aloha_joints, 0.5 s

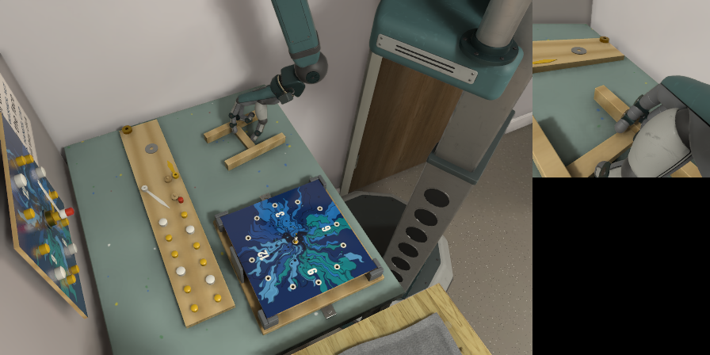R joints -38 76 122 -65 41, 369 287 23, -4 48 -88, 99 11 2, 23, tips 14 20 124, 17 74 125, 7 44 71. Torso joints 868. Base. Camera -119 861 840, 35 -48 -80, -81 -59 -1
[-0.668, 1.334, 2.129, -1.130, 0.722, 0.24, 0.014, 0.020, 0.124, 0.017, 0.074, 0.125, 0.007, 0.044, 0.071, 0.868, 0.000, 0.000, 0.000]

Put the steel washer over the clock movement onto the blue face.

[-0.687, 1.145, 2.157, -0.876, 0.414, 0.37, 0.016, 0.012, 0.124, 0.015, 0.082, 0.126, 0.007, 0.044, 0.074, 0.868, 0.000, 0.000, 0.000]
